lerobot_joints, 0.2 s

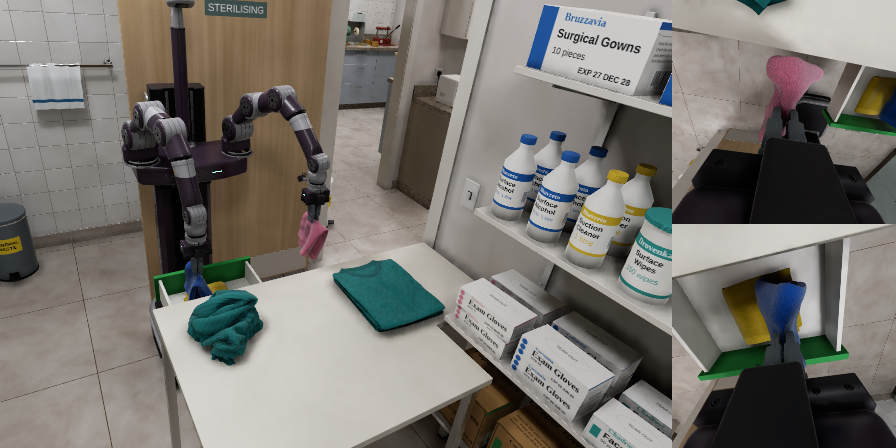R joints -11 49 32 75 -1 24 12, 478 -110 840, -1 -1 -100, 0 -100 1, 7. L joints 17 42 13 83 0 42 -17, 504 326 981, -1 0 -100, -1 -100 0, 11. Torso joints 779. Base. Camera 1825 -456 1815, -73 49 -48, 51 86 10
{"right_j1.pos": -10.8, "right_j2.pos": 48.8, "right_j3.pos": 32.3, "right_j4.pos": 74.7, "right_j5.pos": -0.9, "right_j6.pos": 24.5, "right_j7.pos": 11.8, "right_grip.pos": 8, "left_j1.pos": 17.1, "left_j2.pos": 41.8, "left_j3.pos": 13.3, "left_j4.pos": 82.7, "left_j5.pos": -0.1, "left_j6.pos": 42.4, "left_j7.pos": -17.5, "left_grip.pos": 11, "t1.pos": 779.0, "forward.pos": 0.0, "left.pos": 0.0, "turn_left.pos": 0.0}

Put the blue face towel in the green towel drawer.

{"right_j1.pos": -13.3, "right_j2.pos": 52.3, "right_j3.pos": 31.9, "right_j4.pos": 71.9, "right_j5.pos": -0.6, "right_j6.pos": 23.9, "right_j7.pos": 14.1, "right_grip.pos": 0, "left_j1.pos": 17.1, "left_j2.pos": 41.8, "left_j3.pos": 13.3, "left_j4.pos": 82.7, "left_j5.pos": -0.2, "left_j6.pos": 42.4, "left_j7.pos": -17.2, "left_grip.pos": 0, "t1.pos": 779.0, "forward.pos": 0.2, "left.pos": 0.1, "turn_left.pos": 0.0}
